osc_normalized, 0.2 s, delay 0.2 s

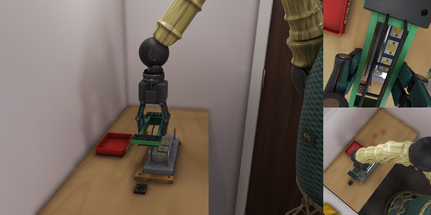R 613 -145 1011, 1 1 -100, -98 20 -1, 59. Camera 631 663 1364, -5 -94 -34, -100 5 1

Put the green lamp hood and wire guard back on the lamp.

[-0.045, -0.027, -0.091, 0.000, 0.000, 0.000, 0.05]
